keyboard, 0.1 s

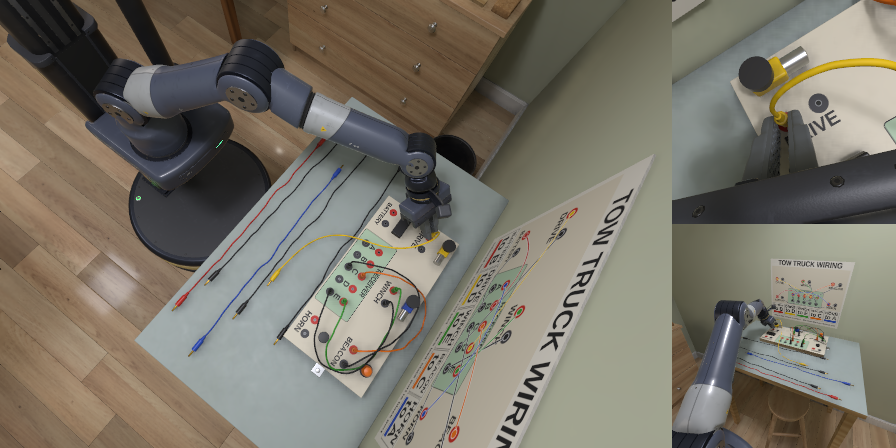R 279 780 240, 35 83 -44, -78 0 -62, 10. Base. Camera 831, 7 95 31, 100 -7 0

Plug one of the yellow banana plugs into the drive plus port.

> f2 x10
